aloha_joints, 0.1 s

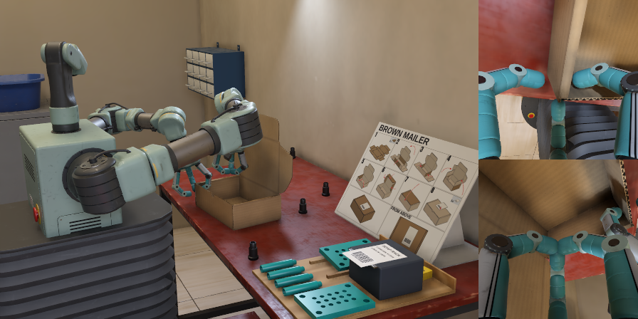R joints 102 -3 -92 72 -106 88 111, 529 156 112, 11 27 -96, -48 86 19, 0, tips 0 -9 132, 6 4 132, -7 3 132. L joints 88 58 -84 127 -124 94 -8, 438 218 44, 21 -20 -96, 63 -72 29, 35, tips 0 26 133, 22 -13 133, -22 -13 132. Torso joints 181. Base. Camera -209 -1326 604, 44 86 -26, 88 -47 -3
[1.540, 1.019, -1.471, 2.223, -2.160, 1.640, -0.134, 0.25, 0.000, 0.026, 0.133, 0.022, -0.013, 0.133, -0.022, -0.013, 0.132, 1.778, -0.047, -1.614, 1.254, -1.842, 1.535, 1.934, 0.00, 0.000, -0.009, 0.132, 0.006, 0.004, 0.132, -0.007, 0.003, 0.132, 0.181, 0.000, 0.000, 0.000]

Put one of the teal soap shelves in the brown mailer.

[1.628, 1.027, -1.433, 2.216, -2.084, 1.722, -0.171, 0.25, 0.000, 0.027, 0.133, 0.022, -0.013, 0.133, -0.023, -0.013, 0.132, 1.855, 0.106, -1.635, 1.471, -1.822, 1.638, 2.021, 0.00, 0.000, -0.007, 0.131, 0.003, 0.002, 0.131, -0.005, 0.001, 0.131, 0.181, 0.000, 0.000, 0.000]
